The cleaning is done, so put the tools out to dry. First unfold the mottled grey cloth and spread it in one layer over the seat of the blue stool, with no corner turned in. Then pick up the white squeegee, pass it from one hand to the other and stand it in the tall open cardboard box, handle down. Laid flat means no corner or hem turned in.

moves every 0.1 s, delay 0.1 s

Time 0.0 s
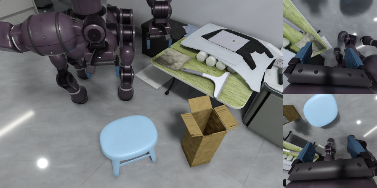C548 R460624381500600499400500493094e373577376 L518640452501600500400501493094e514571537

hold
R500504501e501495492 L500503502e508498499
R500512503501500500500e503492481 L500510504501500500500e519496498
R499518502e504495476 L500515503e524497495
R499516499e504497478 L500515499e524499493
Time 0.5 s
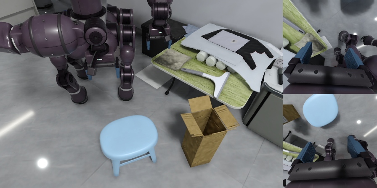C548 R460627382500600500400500493094e373575373 L518643454501600501400501493094e518570536

R500506497e504492482 L500509496e522498493
R501498497499500500500e503489489 L500503497499500500500e515497495
R500498498e502493496
hold
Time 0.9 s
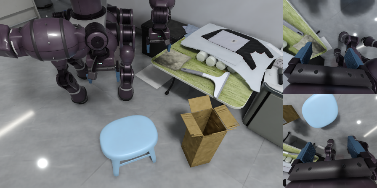C548 R460629381500600499400500493094e375572365 L518646452501600500400501493094e527569533

hold
L500500500
R496502500500499500500 L503501500499498500500
R489507499499497499500 L509503501499495500500
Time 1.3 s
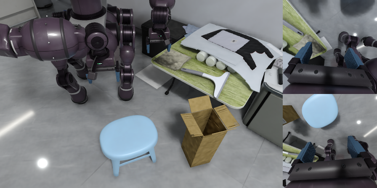C548 R459630381500600500400500492094e374572365 L518646452501600500400501492094e527569534

R479514498498494499494 L517507503499492499494
R469521497497491498500 L524510503498488499500
R463525496497488498489 L530511503497485499490
R459527496496487498500 L533512504497483498500
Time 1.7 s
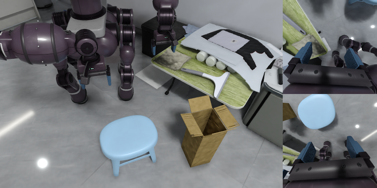C548 R447638380503600496402502479083e362573365 L528650454502600497403501475094e525569535

R458527495496487497496 L534513505497483498486
R457528496496487497500 L533513504497483498500
R458528496496488498495 L534513504497483498482
R458528496496488498500 L535513505497483498500
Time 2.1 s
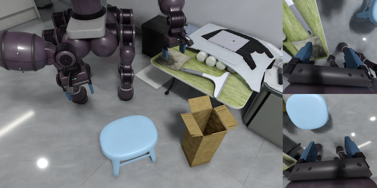C548 R429650378508599490408503461074e346572368 L543655455506600494413502451087e522571535

R458527495496487498496 L536514505497483498484
R458527496497487498500 L538516505497483498500
R459527496497487497495 L541520505497483498494
R458528496496488497500 L543522506497484498500
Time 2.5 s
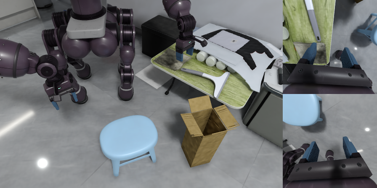C548 R411662376514598487418504443065e331570373 L559663458510599491428501430065e521576531

R459527496496488498497 L543523506498486498496
R462525496496489498500 L540523506498488498500
R469520497497491498500 L533519504499491499500
R478514499498493499500 L523513503499494499500
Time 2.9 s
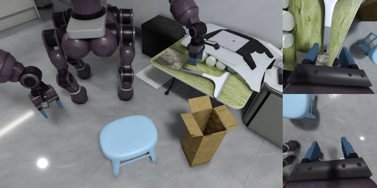C548 R395673374519597484428503430062e322570378 L576672460513599490442500418061e525582524

R487508498499496499500 L513508502499496499500
hold
R499501500500500500497
R501500500500500500497
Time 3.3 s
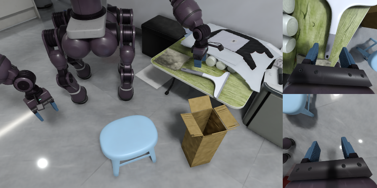C548 R391675374521597484431503428062e320569379 L580674460514598490445499416061e526583523

L500500500
R500500500
R500500500500500500497
R500500500500500500497
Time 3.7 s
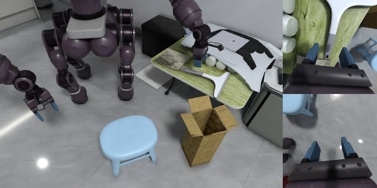C548 R391675374521597484431503428062e320569379 L580674461514598490445499416061e526583523

hold
hold
hold
L500508497500500500495
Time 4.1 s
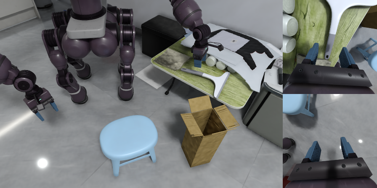C548 R391675374521597484431503428059e320569379 L580674461514598490445499416061e526583523

L501518495501500500490
L501527493
L501530492500500500488
L501526494
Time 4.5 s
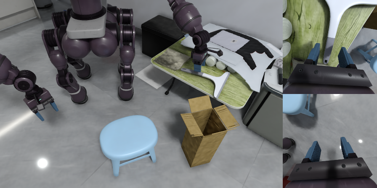C548 R391675374521597484431503428059e320569379 L580683458514599491445500416049e526587518

L501519496
L501515498
L502514499500500500497
L502513498
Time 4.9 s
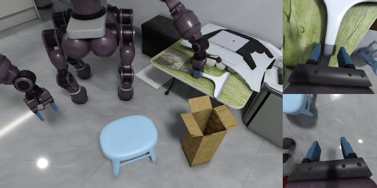C548 R391675374521597484431503428059e320569379 L581692456514599490445500416046e527593511

L501511499
L501506499
L501502500
L500500500
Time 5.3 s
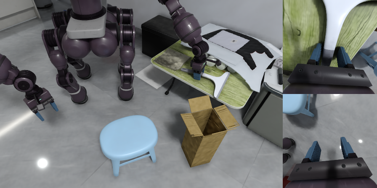C548 R391675374521597484431503428059e320569379 L581695456514599490445499416046e527594508

L500500500500500500460
L500500500500500500460
L500500500500500500460
L500500500500500500460
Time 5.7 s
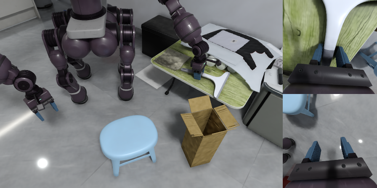C548 R391675374521597484431503428059e320569379 L581695456514599490445499416025e527594508

hold
hold
hold
hold
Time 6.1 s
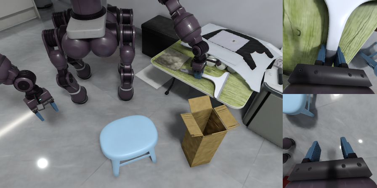C548 R391675374521597484431503428059e320569379 L581695456514599490445500416024e527594508

hold
hold
Le503498501
Le514490502
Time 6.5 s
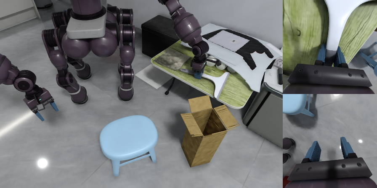C548 R391675374521597484431503428059e320569379 L581695456514599490445500416024e528594509

Le525483502
L500500501e529480500
Le528480498
L499500501e528481495
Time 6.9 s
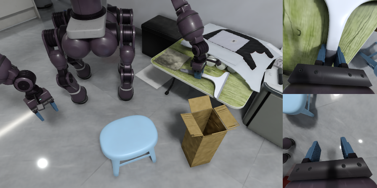C548 R391675374521597484431503428059e320569379 L581695456514598490445500416024e536588509

Le528481492
Le527482490
L500500501e525483488
Le524484486
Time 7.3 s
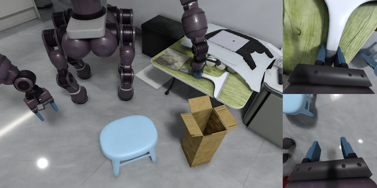C548 R391675374521597484431503428059e320569379 L581695456515598490445500416024e550578505

Le523484484
Le521486483
L500500500e519488482
L500500500501500501500e517489482
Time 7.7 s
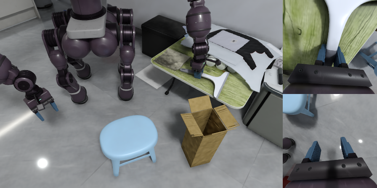C548 R391675374521597484431503428059e320569379 L581695456515598490445500416024e559572498

L499499499500500501500e515489483
L496492495498500502500
L493485489495500504500
L489479484492500506500
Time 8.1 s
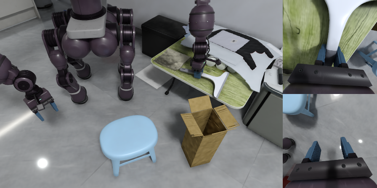C548 R391675374521597484431503428059e320569379 L580693454513598488445497416024e563569494

L487474479489500507500
L486468478489500506500
L487462479490500504500
L488455482493499500500
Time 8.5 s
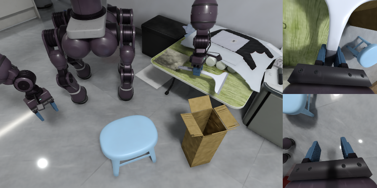C548 R391675374521597484431503428059e320569379 L574681446504596474446480418024e567560496

L488452484497499496500
L482455482499499495500e488489529
L473464478500499495500e486500523
R500500500 L463478476501500495500e484516515
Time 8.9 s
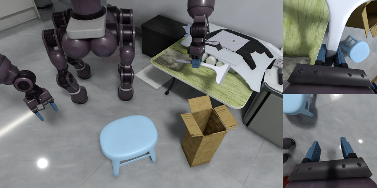C548 R391675374521597484431503428059e320569379 L565660437509595470447479418024e563552510

L456489475502500496500
L453496475502500498500
L452498475502500498500
L452499475502500498500e484537489
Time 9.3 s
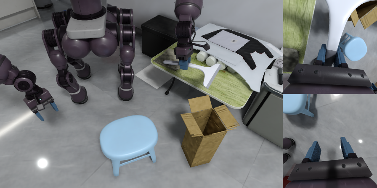C548 R391675374521597484431503428059e320569379 L545656427514595473446484417024e555566511

L452498475502500498500e485536484
L452498475502500499500e484537481
L451498476502500499500e480539479
L451499475502501498500e478539476
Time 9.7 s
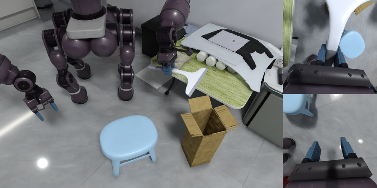C548 R391675374521597484431503428059e320569379 L524656416516596476446488417024e548582503

L452500475502501498500e476539473
L452504476502500499500e473538471
L453509476502500499500e470536469
L453513476502500498500e477530462
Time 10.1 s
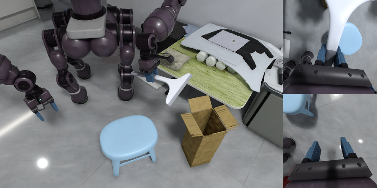C548 R391675374521597484431503428059e320569379 L506657407518596478445491417024e539594494

L454518477e490522451
L457523479502500499500e497516445
L459527480e488516451
L461530481501500499500e474518464
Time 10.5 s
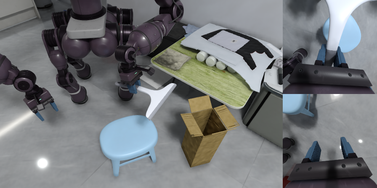C548 R391675374521597484431503428059e320569379 L485667396521596481445495416024e531607470

L462532481501500499500
L463533481
L462533482501501500500e466513469
L462534482501501499500e470509461
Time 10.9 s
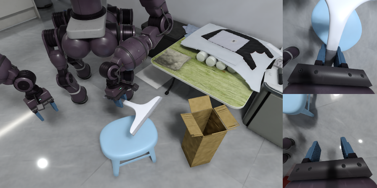C548 R391675374521597484431503428059e320569379 L468682388522596483445498416024e515614457

L464534482501500499500e472504456
L469534485e475501457
L476533487501500500500e473500466
L484533492e473501479
